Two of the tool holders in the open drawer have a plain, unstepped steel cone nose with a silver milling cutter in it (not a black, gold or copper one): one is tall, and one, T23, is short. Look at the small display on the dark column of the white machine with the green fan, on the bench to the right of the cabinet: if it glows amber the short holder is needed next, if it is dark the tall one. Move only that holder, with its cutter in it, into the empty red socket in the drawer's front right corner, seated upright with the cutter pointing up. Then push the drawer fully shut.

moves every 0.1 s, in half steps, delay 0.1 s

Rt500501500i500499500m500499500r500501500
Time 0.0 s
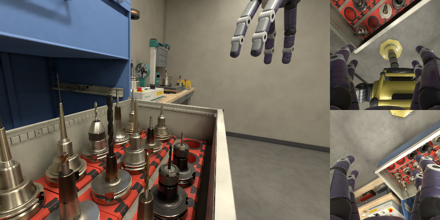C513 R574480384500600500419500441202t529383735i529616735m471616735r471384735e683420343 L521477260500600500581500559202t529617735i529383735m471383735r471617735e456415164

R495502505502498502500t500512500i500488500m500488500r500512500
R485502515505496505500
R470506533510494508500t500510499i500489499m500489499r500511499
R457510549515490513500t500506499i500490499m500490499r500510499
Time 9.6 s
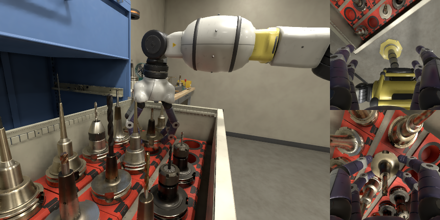C513 R485561398495599514598502520081t530447734i529554734m471550734r471452734e598482339 L521477260500600500581500559202t529617735i529383735m471383735r471617735e456415164

hold
hold
hold
R500480498
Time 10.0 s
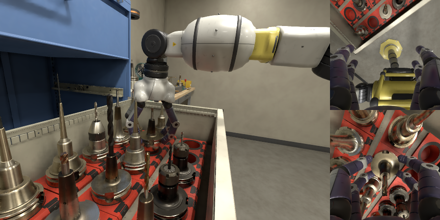C513 R485561397495599514598502520081t530447734i529554734m471550734r471452734e598482339 L521477260500600500581500559202t529617735i529383735m471383735r471617735e456415164

R500480498
R502472498502500502500
R503458495504500501500
R505436495505500503500
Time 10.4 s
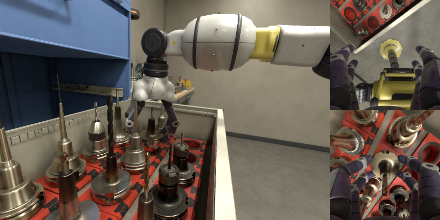C513 R485559397495599514598502520081t530447734i529554734m471550734r471452734e598482340 L521477260500600500581500559202t529617735i529383735m471383735r471617735e456415164

R505422493503500504500
R507410495503502505500
R509404494505504505500
R520410500505512503500
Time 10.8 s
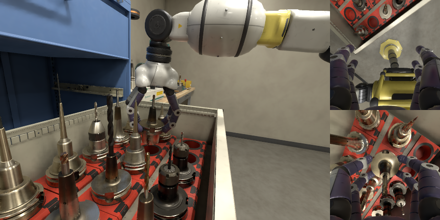C513 R486546397492598517598504520081t530447734i529554734m471550734r471452734e602474341 L521477260500600500581500559202t529617735i529383735m471383735r471617735e456415164

R529426504502520502500
R539450511500530502500
R546464515500538500500
R551472519500542498500
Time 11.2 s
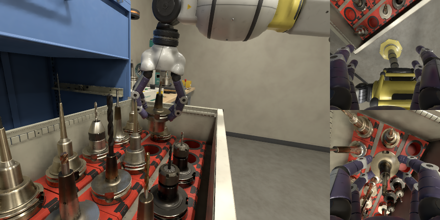C513 R492535399494598520600506502081t530447734i529554734m471550734r471452734e608466342 L521477260500600500581500559202t529617735i529383735m471383735r471617735e456415163

R553476520500544498500
R553482520499544496500
R555484522497544496500
R553484520499546496500
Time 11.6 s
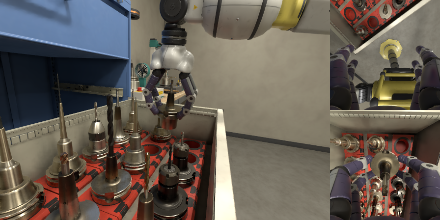C513 R504534404502598520595505468081t530447734i529554734m471550734r471452734e612463345 L521477260500600500581500559202t529617735i529383735m471383735r471617735e456415163

R553482520499546496500
R551482520499544496500
R553482522499544496500e504498501
R553486522499544496500e505500503
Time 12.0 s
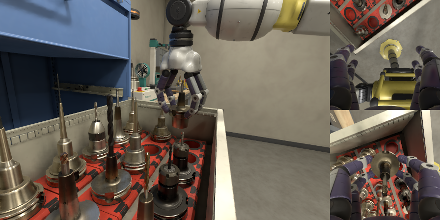C513 R515534409509598516578503438081t530447734i529554734m471550734r471452734e615463347 L521477260500600500581500559202t529617735i529383735m471383735r471617735e456415164

R549492521499542496500e500502502
R542502516499536496500e503506505
R535514513499530496500e505510507
R524530507501518496500e506514509
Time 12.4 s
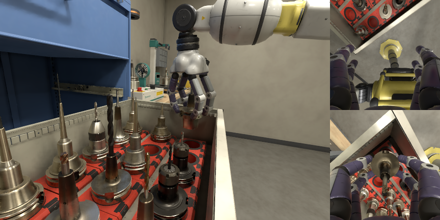C513 R526536413514598511556501417081t530447734i529554734m471550734r471452734e618465350 L521477260500600500581500559202t529617735i529383735m471383735r471617735e456415164

R513544504501510496500e504520509
R504552497e504522509
R502550498e504518509
R501540496500500500500e500516508
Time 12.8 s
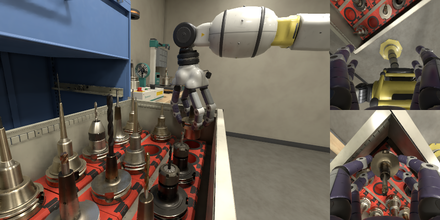C513 R529550415517598510550500413081t530447734i529554734m471550734r471452734e620469353 L521477260500600500581500559202t529617735i529383735m471383735r471617735e456415163

R499526496e499510506
R499516496e499508504
R499514496e498504502
R500514498e496504501
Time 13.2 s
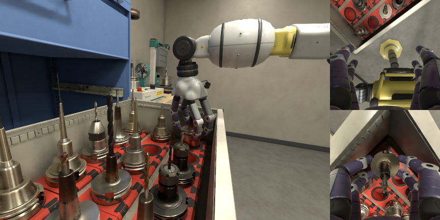C513 R529559414516598509550500413081t530447734i529554734m471550734r471452734e621474355 L521477260500600500581500559202t529617735i529383735m471383735r471617735e456415164

R502514498e498506502
R500514498e498508502
R500512498e496508503
R500510498e496508503
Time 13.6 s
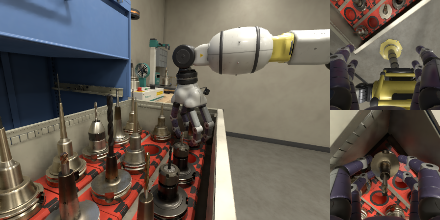C513 R529566415516598510550500413081t530447734i529554734m471550734r471452734e622476356 L521477260500600500581500559202t529617735i529383735m471383735r471617735e456415164

R499508496e496504501
R499500496e496500499
Re493498495
hold
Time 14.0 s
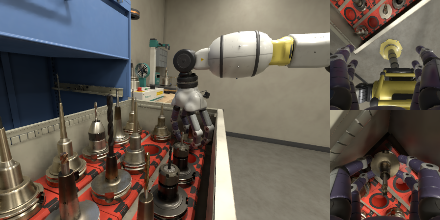C513 R529569415516598509549500413081t530447734i529554734m471549734r471452734e623478357 L521477260500600500581500559202t529617735i529383735m471383735r471617735e456415164

hold
R500484498502500500500
hold
hold
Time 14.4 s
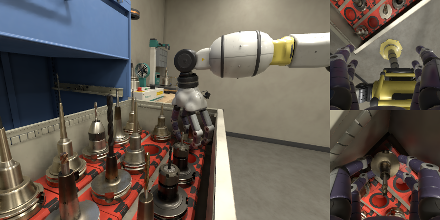C513 R529569415515598509549501413081t530447734i529554734m471550734r471452734e624478358 L521477260500600500581500559202t529617735i529383735m471383735r471617735e456415164

hold
R500484498502500500500
hold
hold
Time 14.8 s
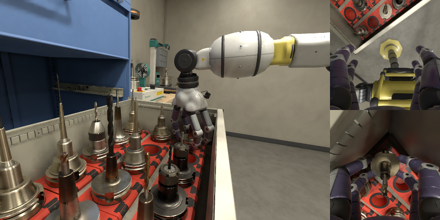C513 R529569415515598510549501413081t530447734i529554734m471550734r471452734e624477358 L521477260500600500581500559202t529617735i529383735m471383735r471617735e456415164

hold
hold
R500484498502500500500
hold
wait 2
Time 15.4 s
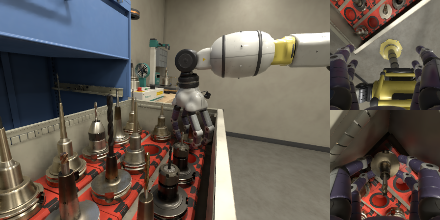C513 R529569415514599510549501413081t530447734i529554734m471550734r471452734e625477358 L521477260500600500581500559202t529617735i529383735m471383735r471617735e456415164

R500498498500500500500t499513497i500480496m500481496r500518496
Rt500502500i500497500m500497500r500503500
Rt500498500i500502500m500502500r500498500
Rt500497500i500504500m500504500r500497500
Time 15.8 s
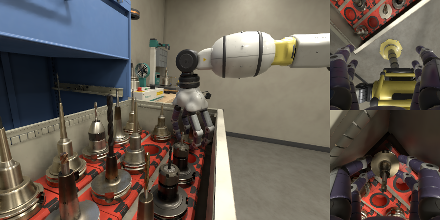C513 R529570415513599509549501413084t531446735i529556735m471551734r471451735e625478359 L521477260500600500581500559202t529617735i529383735m471383735r471617735e456415164

R500498498t500497500r500497500
Rr500498500
R500500500499500496500
R497486496499498494500t500501500i500498500m500503500r500496500
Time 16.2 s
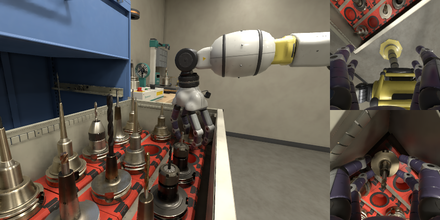C513 R529569415514599510549501413090t531443735i529559735m471554734r471448734e625477358 L521477260500600500581500559202t529617735i529383735m471383735r471617735e456415163

R497468496t499510500i500490500m500491500r500509500
R497448496502500498500t499512500i500488500m500488500r500512500
R500430500t499512500i500488500
R500408500t500512500i500487500m500488500r500512500
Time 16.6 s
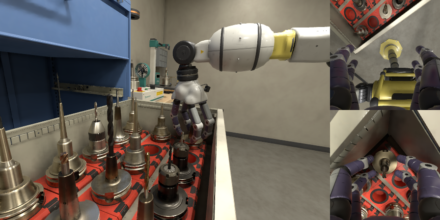C513 R529560414516598510550500413071t530453735i529549735m471545734r471456734e622475356 L521477260500600500581500559202t529617735i529383735m471383735r471617735e456415164

R500392500t500512500i500487500m500489500r500512500
R500382500t500512500i500487500m500489500r500512500
R505388495500500500500t500512500i500487500m500489500r500512500
R522406489501500504500t500512500i500487500m500489500r500512500
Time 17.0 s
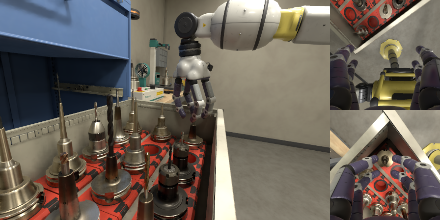C513 R529537414516598509550500413040t530468735i529534735m471533734r471470734e619467352 L521477260500600500581500559202t529617735i529383735m471383735r471617735e456415164

R540428484502498508500t500512500i500487500m500489500r500512500
R555456479502498512500t500506500i500488500m500488500r500505500e617440536
R562482471501500514500t500505500i500494500m500495500r500505500e633442535
R565494469497500517500t500504500i500496500m500495500r500503500e637454532
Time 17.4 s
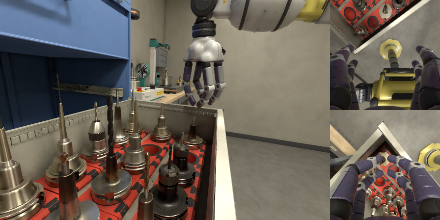C513 R537524411510599513550507414013t530480735i529519735m471519735r471481735e634454355 L521477260500600500581500559202t529617735i529383735m471383735r471617735e456416164

R573494467498498519500t500504498i500495497m500496498r500506498
R580496464496498519500t500501500i500498500m500499500r500501500
R586498459496498521500m500499500
R590500458496498521500t500500501i500501501m500500501r500499501
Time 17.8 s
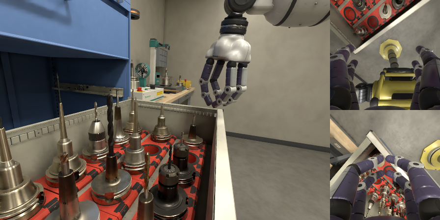C513 R552523403496599515550515415005t530484734i529515734m471516734r471485734e666446361 L521477260501600500581499559202t529617735i529383735m471383735r471617735e456416163

R591502455496498523500
R583516457497498525500
R573534455497496527500e653544502
R553562457498496531500
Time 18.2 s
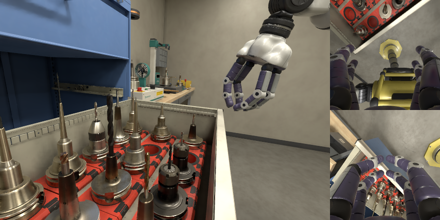C513 R569524394477596518548527416005t530484735i529515735m471516734r471484735e701449363 L521477260501600500581499559202t529617735i529383735m471383735r471617735e456416163

R527588460498496533500
R504596460498496531500
R485580464499496525500e552558506
R471550469497496517500e513528506
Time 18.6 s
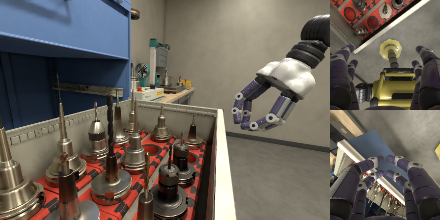C513 R572541386456588519542539418005t530484735i529516735m471516734r471484735e726463364 L521477260500600500581499559202t529617735i529383735m471383735r471617735e456416163

R465524476498498509500
R471508487
R486504493
hold
